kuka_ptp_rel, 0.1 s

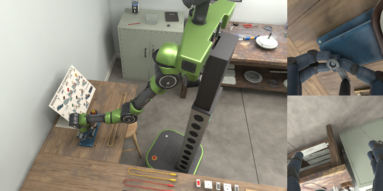R joints 53 -16 110 -38 -94 -52, 215 -531 848, 17 -37 -91, 98 12 13, 126, tips 0 -75 146, 12 74 147, -12 74 147. L joints 31 26 59 20 -105 49, 536 477 835, 3 22 -97, -21 -95 -22, 11, tips 0 14 127, 12 -15 130, -12 -14 130. Torso joints 708. Base. Camera -203 943 2175, 33 -57 -76, -87 -49 -1

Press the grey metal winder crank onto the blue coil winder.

L: PTP_REL {A1 -0.01, A2 0.08, A3 -0.29, A4 -0.01, A5 0.19, A6 -0.06}
L: GRIP(0.0)
